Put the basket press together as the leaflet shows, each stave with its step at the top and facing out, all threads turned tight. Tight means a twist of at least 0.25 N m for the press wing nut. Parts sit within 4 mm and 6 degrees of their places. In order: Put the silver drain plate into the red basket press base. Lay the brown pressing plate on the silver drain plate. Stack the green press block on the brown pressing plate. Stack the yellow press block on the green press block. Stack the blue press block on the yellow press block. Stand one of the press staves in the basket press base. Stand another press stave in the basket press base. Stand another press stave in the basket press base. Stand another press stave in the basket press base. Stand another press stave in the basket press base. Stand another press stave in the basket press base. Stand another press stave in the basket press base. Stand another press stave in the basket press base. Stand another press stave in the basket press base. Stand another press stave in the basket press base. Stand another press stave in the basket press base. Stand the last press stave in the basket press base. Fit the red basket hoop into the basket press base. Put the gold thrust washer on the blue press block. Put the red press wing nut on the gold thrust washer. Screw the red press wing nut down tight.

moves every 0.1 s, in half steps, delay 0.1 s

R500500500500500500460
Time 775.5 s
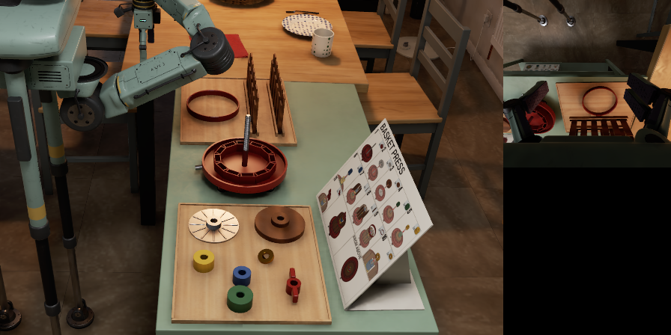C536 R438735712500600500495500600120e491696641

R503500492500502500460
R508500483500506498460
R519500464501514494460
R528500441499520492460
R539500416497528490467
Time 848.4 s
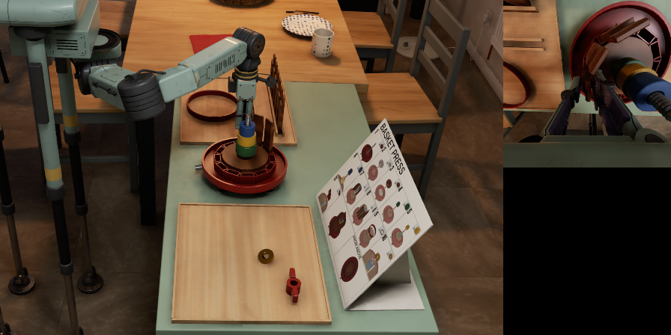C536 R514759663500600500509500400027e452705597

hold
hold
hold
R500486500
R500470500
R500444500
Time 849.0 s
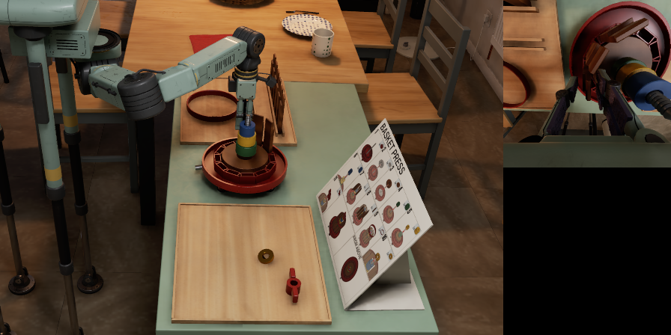C536 R514758663500600500509500400031e452705597

R501422504500498500500
R502410518500490500500
R503410539500478502500
R507422568498462502500
R510442592498446500500
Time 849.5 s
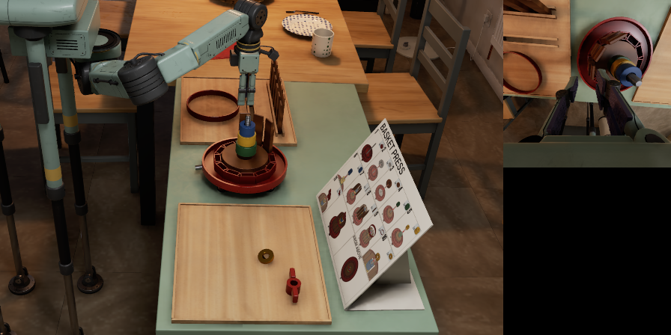C536 R514735668500600500521500402031e457694605

R510480606500438500500
R509514616500432500500
R511538616500432500500
R510546618500430500500
R510548618502430500500
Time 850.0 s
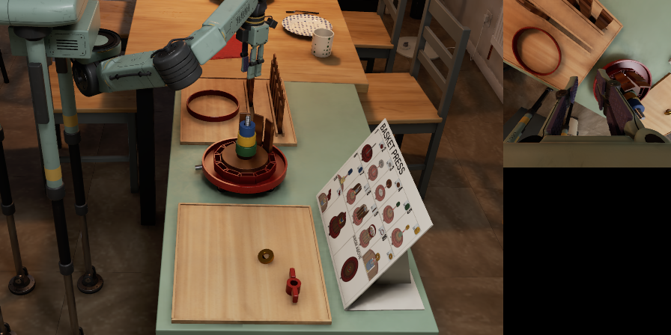C536 R517735698500600499573500431031e478697624

R510548618502432498500
R511548612502434498500
R510546608502436500500
R508538592500448500500
R508532576500456498500
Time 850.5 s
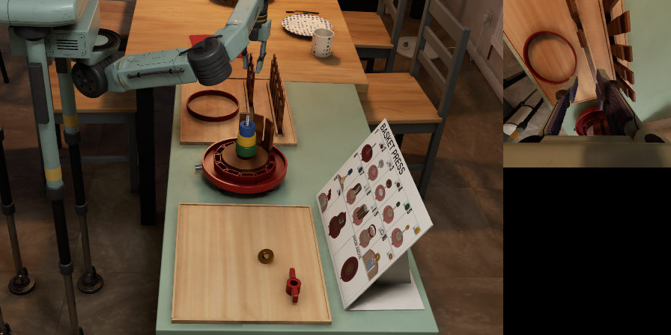C536 R520748729499600499599501487031e493705647

R506522549502470498500
R504512529502482498500
R502506512
hold
hold
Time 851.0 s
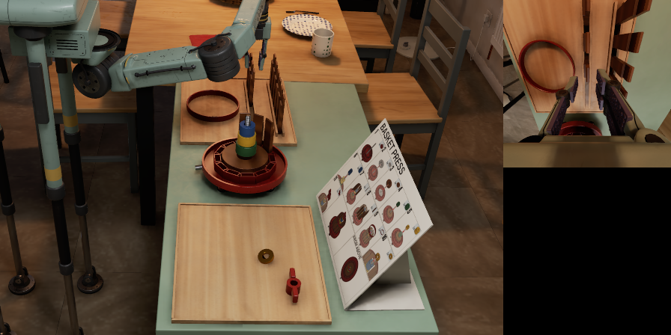C536 R521752738500600500600500507031e495707654

hold
hold
R500508500
R498518500
R498530498
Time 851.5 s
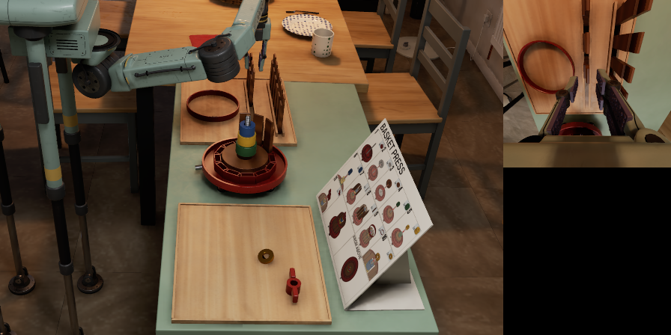C536 R521754738500600500600500506031e495708653

R498540498
R500546500
R500544500
R500534500
R500522500500500500469
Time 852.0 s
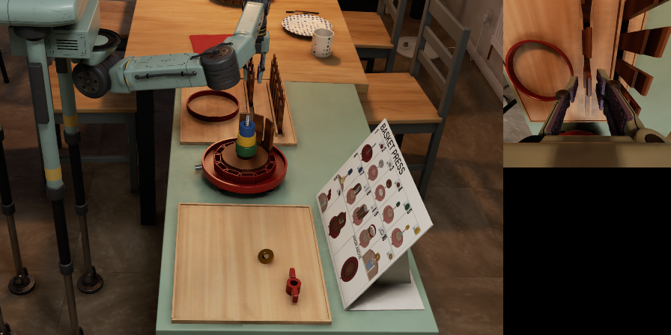C536 R521765738500600500600500506031e496713652

R500514500
hold
hold
hold
hold
